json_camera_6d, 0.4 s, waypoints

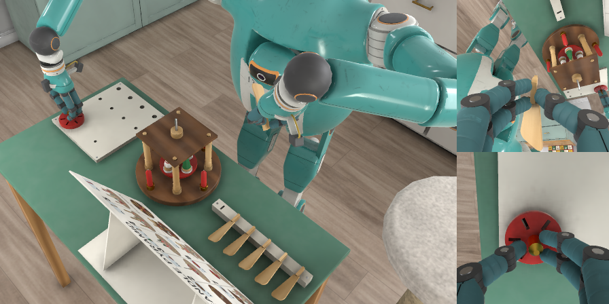R -460 -116 1334, 1 70 72, 81 41 -42, 14, tips 0 -16 145, 12 15 147, -12 15 147. L 78 -65 919, -17 20 96, -96 18 -21, 1, tips 0 10 145, 12 -8 146, -12 -8 147. Base. Camera 976, 4 -66 -75
{"right": {"position": [-0.460, -0.116, 1.334], "rotation": [0.587, -0.585, 0.560, 0.810, 0.412, -0.418], "gripper": 0.014, "thumb": [0.000, -0.016, 0.145], "index": [0.012, 0.015, 0.147], "middle": [-0.012, 0.015, 0.147]}, "left": {"position": [0.078, -0.065, 0.919], "rotation": [0.214, 0.963, -0.163, -0.962, 0.178, -0.208], "gripper": 0.001, "thumb": [0.000, 0.010, 0.145], "index": [0.012, -0.008, 0.146], "middle": [-0.012, -0.008, 0.147]}, "base": [0.000, 0.000, 0.000]}

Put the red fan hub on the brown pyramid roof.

{"right": {"position": [-0.460, -0.115, 1.336], "rotation": [0.587, -0.584, 0.560, 0.810, 0.412, -0.418], "gripper": 0.000, "thumb": [0.000, -0.003, 0.141], "index": [0.012, 0.005, 0.144], "middle": [-0.012, 0.005, 0.144]}, "left": {"position": [0.079, -0.065, 0.919], "rotation": [0.214, 0.963, -0.164, -0.962, 0.178, -0.208], "gripper": 0.000, "thumb": [0.000, -0.001, 0.141], "index": [0.012, -0.001, 0.143], "middle": [-0.012, 0.002, 0.142]}, "base": [0.000, 0.000, 0.000]}
